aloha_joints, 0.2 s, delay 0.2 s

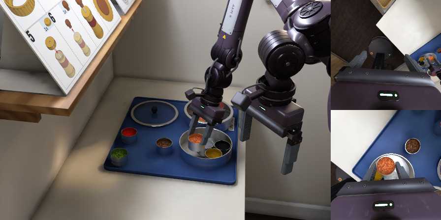R joints 2 123 -81 123 10 0 -90, 215 -501 103, 33 3 -94, 8 -100 0, 55. L joints 156 -3 -123 105 -32 54 -152, 369 -72 397, 0 0 -100, 0 -100 0, 110. Torso joints 758. Base. Camera 880 387 908, -44 -72 -54, -86 52 1
[2.719, -0.057, -2.146, 1.837, -0.564, 0.941, -2.653, 1.00, 0.044, 2.140, -1.415, 2.143, 0.169, 0.001, -1.563, 0.50, 0.758, 0.000, 0.000, 0.000]

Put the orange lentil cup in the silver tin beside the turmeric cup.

[2.719, -0.057, -2.146, 1.837, -0.564, 0.941, -2.653, 1.00, 0.042, 2.112, -1.410, 2.126, 0.165, -0.009, -1.564, 0.41, 0.758, 0.000, 0.000, 0.000]
